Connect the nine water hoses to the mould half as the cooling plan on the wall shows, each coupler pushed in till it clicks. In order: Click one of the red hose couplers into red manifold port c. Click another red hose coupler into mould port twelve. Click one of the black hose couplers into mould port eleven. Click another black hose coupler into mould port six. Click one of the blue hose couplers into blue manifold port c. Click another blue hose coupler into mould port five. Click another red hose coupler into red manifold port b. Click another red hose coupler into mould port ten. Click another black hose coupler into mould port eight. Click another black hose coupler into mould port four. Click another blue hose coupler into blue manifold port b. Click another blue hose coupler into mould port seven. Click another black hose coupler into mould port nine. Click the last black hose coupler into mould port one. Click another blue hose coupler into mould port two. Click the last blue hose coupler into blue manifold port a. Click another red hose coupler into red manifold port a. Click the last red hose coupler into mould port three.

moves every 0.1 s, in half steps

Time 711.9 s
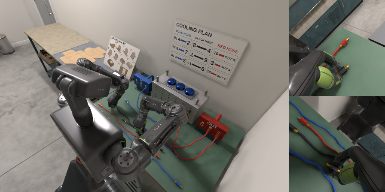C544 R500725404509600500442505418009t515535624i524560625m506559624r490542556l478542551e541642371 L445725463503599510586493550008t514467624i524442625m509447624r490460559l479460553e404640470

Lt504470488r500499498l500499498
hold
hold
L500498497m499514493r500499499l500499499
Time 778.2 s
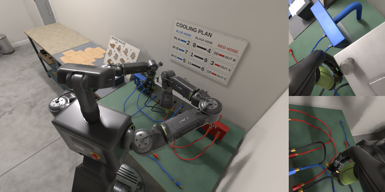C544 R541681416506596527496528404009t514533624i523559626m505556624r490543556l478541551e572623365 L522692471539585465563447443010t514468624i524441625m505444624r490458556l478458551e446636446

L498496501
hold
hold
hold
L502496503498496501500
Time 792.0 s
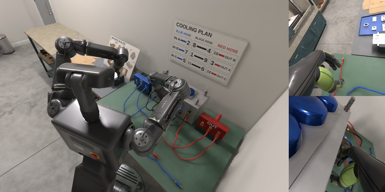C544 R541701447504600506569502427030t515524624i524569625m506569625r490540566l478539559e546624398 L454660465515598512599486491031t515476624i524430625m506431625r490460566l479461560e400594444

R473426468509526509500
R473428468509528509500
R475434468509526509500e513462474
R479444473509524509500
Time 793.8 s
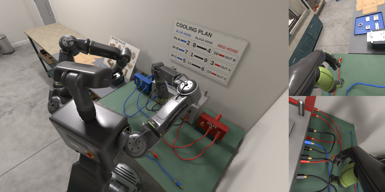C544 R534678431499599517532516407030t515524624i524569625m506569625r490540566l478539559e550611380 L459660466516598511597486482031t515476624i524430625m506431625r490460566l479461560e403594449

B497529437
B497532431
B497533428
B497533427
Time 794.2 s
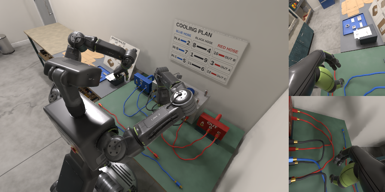C544 R536678418502599517514516402030t515524624i524569625m506569625r490540566l478539559e542611364 L468660466518598508593486465031t515476624i524430625m506431625r490460566l479461560e411594461

B497532430
B497529436
B497525446
B497520458
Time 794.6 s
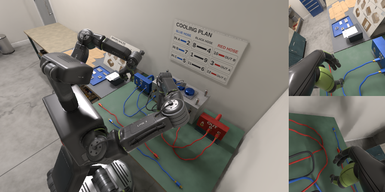C544 R535678404506599516494516402030t515524624i524569625m506569625r490540566l478539559e531611350 L479660464519598504583486446031t515476624i524430625m506431625r490460566l479461560e422594470

B498513471
B499506486
hold
hold
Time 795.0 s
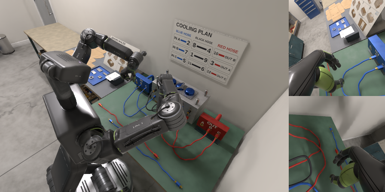C544 R535678401506599516490516402030t515524624i524569625m506569625r490540566l478539559e528611346 L481660464519598503581486443031t515476624i524430625m506431625r490460566l479461560e425594472

hold
hold
hold
R499506484500504500500 L489512491500492500500
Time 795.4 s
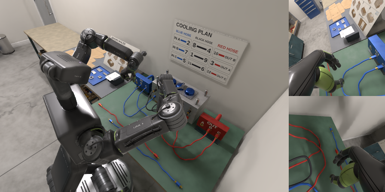C544 R535678400506599516490516402030t515524624i524569625m506569625r490540566l478539559e528611346 L481660463519598503582486444031t515476624i524430625m506431625r490460566l479461560e425594472

R505514465499506498500 L479526478501482502500
R509522447497510500500 L474536467500472503500
R512526433497512500500 L470542460500468503500
R513532420497516500500 L466546458500464503500
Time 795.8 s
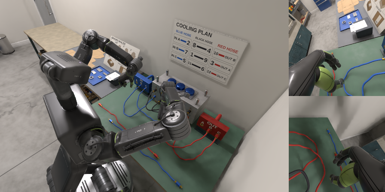C544 R537683390508599514484515402030t515524624i524569625m506569625r490540566l478539559e530613338 L476668458517598506590487459031t515476624i524430625m506431625r490460566l479461560e427596472

R513532410496518501500 L466546458500464503500
R514532405496518501500 L466544458497464502500
R515532404496518501500e503514424 L464544459497464502500
R514532402496520501500 L462544460497462502500e513510498
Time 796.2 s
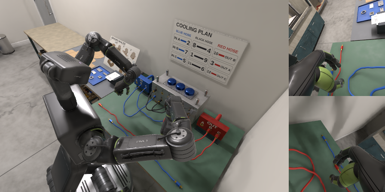C544 R541691368509599510469512406030t515524624i524569625m506569625r490540566l478539559e532616321 L468680448513599510599488489031t515476624i524430625m506431625r490460566l479461560e430599473

R513528403496520501500 L462542460497464502500e510510500
R515528404496518501500 L464540459497464502500
R515530404496518501500 L465540461497464502500
R515536406493518500500 L465542461498464501500
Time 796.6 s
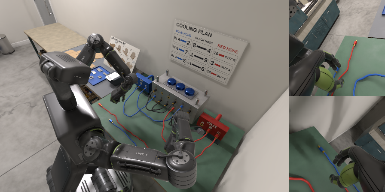C544 R544698347510599506456510411030t515524624i524569625m506569625r490540566l478539559e530622304 L461689439509599511598490516031t515476624i524430625m506431625r490460566l479461560e432601473

R513540410493518500500 L464544462498464501500
R511544419496516501500e485540444 L464546462497464502500
R509548430497514500500e487544453 L464550462496464501500
R508546445497512500500e489540466 L464556462496464501500e504546524
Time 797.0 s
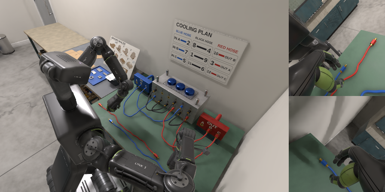C544 R547709330510600502446507416030t515524624i524569625m506569625r490540566l478539559e527630291 L453700431505599511590491542031t515476624i524430625m506431625r490460566l479461560e434606475

R504540461497508500500e492534479 L466560465496466501500e506554525
R502530474497506500500 L470556472497472500500e504556524
R500522483 L477550477497478500500e502554523
R499510491500502500500 L484538484497484500500e501544516
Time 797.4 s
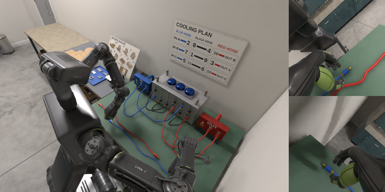C544 R548715324509600500443505418030t515524624i524569625m506569625r490540566l478539559e526635288 L448712425502600510580493560031t515476624i524430625m506431625r490460566l479461560e435618480

L489526491498490501500
L491514494500496500500
hold
hold
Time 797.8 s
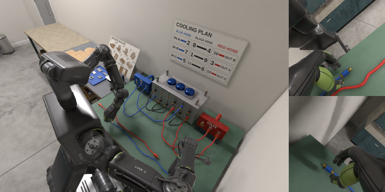C544 R548715324509600500442506419030t515524624i524569625m506569625r490540566l478539559e525635287 L447715424502600510578493562031t515476624i524430625m506431625r490460566l479461560e435621481

hold
hold
L498498501
R497498502 L498498504
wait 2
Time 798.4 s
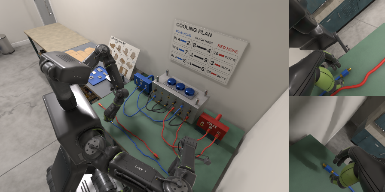C544 R548715325509600500442506419030t515524624i524569625m506569625r490540566l478539559e526635288 L447715424502600510578493562031t515476624i524430625m506431625r490460566l479461560e435621481

R498496501
hold
R497500500 L497502500
R495510496 L493514497e500522507
R494524492500502500500e499516496 L492526496e499540513
R495534493e502524499 L493534497499500498500e503542508
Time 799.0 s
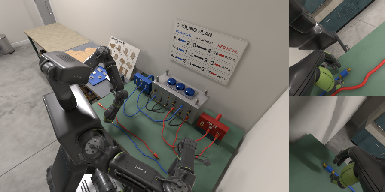C544 R548718324509600500442506419030t515524624i524569625m506569625r490540566l478539559e526636287 L446718424502600509578493562031t515476624i524430625m506431625r490460566l479461560e435625482

R496538498 L496538501e501540509
R498532501 L496534501e500542507
R498522501 L497524500e501532504
R497510500 L497512500e501516502
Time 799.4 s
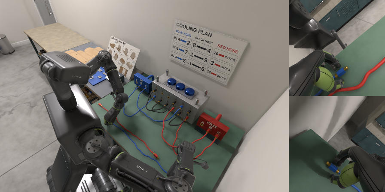C544 R548725324509600500442505419030t515524624i524569625m506569625r490540566l478539559e527639289 L446724423502600509578493562030t515476624i524431625m506431625r490460566l479461560e435633484

hold
Lm500498501
Rm500502502 Lm500497502
Rt500505500i500496500m500498501 Lt500496500i500503500m500502501
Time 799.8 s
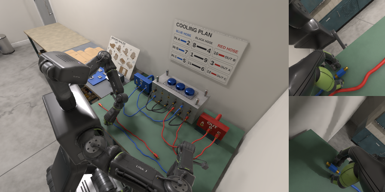C544 R547725323509600500442505419029t515524624i524568625m506568624r490540566l478539559e527639289 L446725423501600509578494562029t515476624i524432625m506433624r490460566l479461560e435634484

Rm500497501 Lm500503501
Rt500505500i500496500m500497501 L502504503t500496500i500504500
Rt500505500i500495500m500497501 Lt500496500i500504500m500503501
Rt500504500i500495500m500497501 L503504505t500496500i500504500m500503501
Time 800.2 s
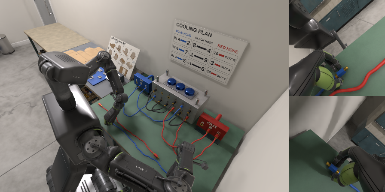C544 R547725323509600500442505419019t515530624i524565626m507565625r490540566l478539559e527639289 L446725423502600509578493562021t515471624i524435625m506436624r490460566l479461560e435634484

Rt500504500i500495500m500496501 Li500504500m500503501
Rt500499500i500499500m500496501 Lt500496500i500504500m500504501
Rm500496501 Lt500501500i499500500m500504501
Rm500495500 Lm500504501
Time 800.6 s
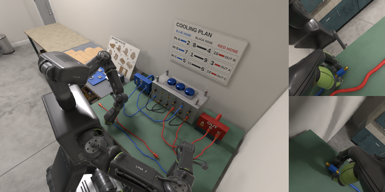C544 R547725323509600500442505419018t515529625i524564626m507560625r490540566l478539559e527639289 L446725423502600509578493562017t515470624i524437625m506440625r490460566l479461560e435634484

Rt501507499i499495499m500499500 Lt500498500i499501500m500499500
Rt502519494i498490497m499495497r500500497l500501498 Lt501486496i499506498m500503498r500500498l500500499
Rt503529489i498484495m499491495l501500497 Lt502475492i499512497m499507497r500500497l500500497
Rt503529487i498485494m499488494r500500497l501501497 Lt503471488i498516494m499512494
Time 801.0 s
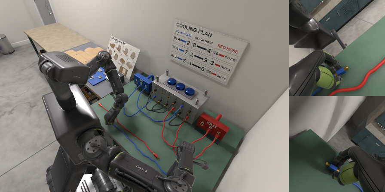C544 R547725323509600500441505419010t515535623i524562625m506559624r490540564l479539557e527639289 L446725423502600509578493562011t515465623i523438625m506441624r490460564l479460558e435634484

Rt503526489i498485495r500500497l501501498 Lm499512495r500500497
Rr500500497l501501498 Li498515495r500500497l501500498
R500500503t503526489i497485495l500500498 L500500503t503475489l501499498
R500484503i497484495m499488495r500500497l500500498 L500484503t503474489m500512494r500500497l501499498
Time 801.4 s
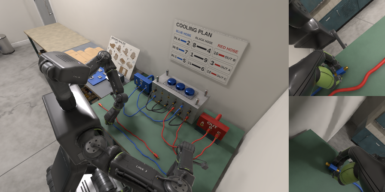C544 R547725323509600500442505419010t515535623i524562625m506559624r490540561l479540555e527639289 L446724423502600509578493562010t515465623i524439625m505442624r490460561l479460555e435634484

R500462503503498498500 L500464503502502499500i498516495m500513494r500500497l500500498
R496436505503494498500t503527488r500501497l500501498 L498438504502506499500
R491420509503492498500 L496422505500508497500t503473488r500499497l500500498
R489406520503488498500 L498408511500512497500
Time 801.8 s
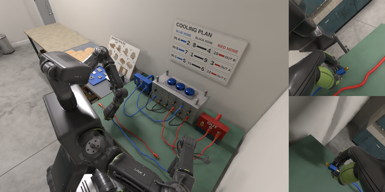C544 R547713325510599503445508417009t515535624i523561626m506558624r490541558l479541553e524637285 L446713424503599509580492559010t515465624i524440625m506442624r490460559l479460553e432626485

R487400531503484498500t503528488i498484494m500488494r500501498l500501498 L501402519502516499500
R486404546506480498500 L505406528502522496500t504472488i497516494m499514494r500499499l500499499
R482412561508476497500 L510414535502526496500
R475426576508470497500i497484494m499487494r499502499e516464537 L511428544502530496500
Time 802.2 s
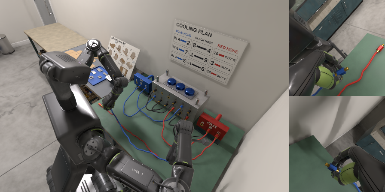C544 R544691336512599510460514409009t515535624i525560625m507558624r490542556l478542551e524632286 L448691431508599510589488543009t515466624i525440625m507442625r490459557l478459552e424615485

R473440587510468498500e520460549 L511442551502532496500t504471488r499499499l500499499
R472454596512466496500e521462558 L512456555503534493500
R470466599513464498500e519458565 L514466558503536493500
R470474599512464499500e515454570 L514476558501536492500
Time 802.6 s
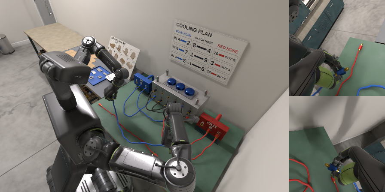C544 R539683357510597521485522404009t514535624i525560625m507558624r490543556l478542551e528623298 L452682443515599508597484519009t515466624i525441625m507442625r490458556l478458551e417611486

R471480601513464501500e513462574 L514480558501536492500
R471486601513464501500e513474574 L515486560500536493500
R471490601514464502500e510482574 L515490560501536494500
R472492603514464502500 L515494560500536493500
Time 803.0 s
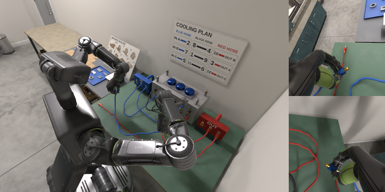C544 R532680380502595531511531405009t514535624i525560625m507558624r490543556l478542551e531616314 L456680456522598503597479492009t515466624i525441625m507442625r490458556l478458551e411612488

R472494603514464502500 L515496560500536493500e471506508
R472498603514464502500 L515498560500536493500
R472500603512464504500 L515502560500536493500
R472502603512464506500 L515508560497536492500
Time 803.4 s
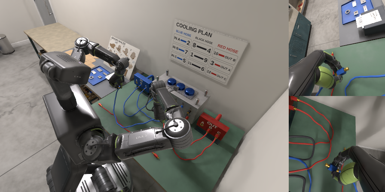C544 R526680403489592538534539415009t514535624i525560625m507558624r490543556l478542551e532616331 L460680469527596495590473467009t515466624i525441625m507442625r490458556l478458551e405614490

R472504603512466506500 L517514559497534492500
R474508602512466506500 L517524559498534494500
R474510602512466506500e486512578 L517532559498534494500
R475514596511470505500e484518575 L516542555497530495500
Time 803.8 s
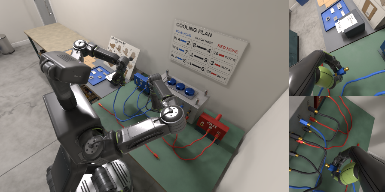C544 R520682426475588540552547429009t514535624i525560625m507558625r490543556l478542551e530618348 L464686482528595486578469446009t515466624i525441625m507442625r490458556l478458551e399620493

R479516588509474506500e485532569 L516550550497528495500
R482518571506478505500 L512554541499522496500
R485516555505484504500 L509550530499516496500
R491512536504490502500 L508540519499510498500
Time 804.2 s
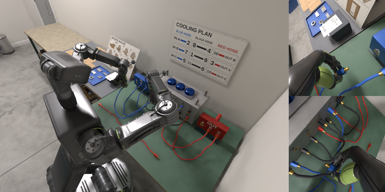C544 R516686440466586539560552438009t514535624i525560625m507559625r490543556l478542551e527624361 L467696490528594480569466436009t515466624i525441625m507442625r490458556l478458551e398626494

R495508521504494502500 L505528511500506500500
R497504507503496500500 L502514503502504499500
R500500500
hold
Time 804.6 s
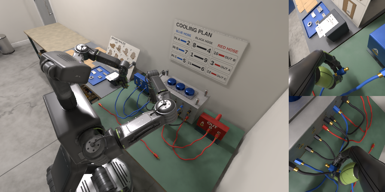C544 R515687443464585539561553441009t514535624i525560625m507559625r490543556l478542551e526625364 L467700492527594479567466434009t515466624i525441625m507442625r490458556l478458551e398628495

hold
R498498497
hold
L501496494
L503496493
hold
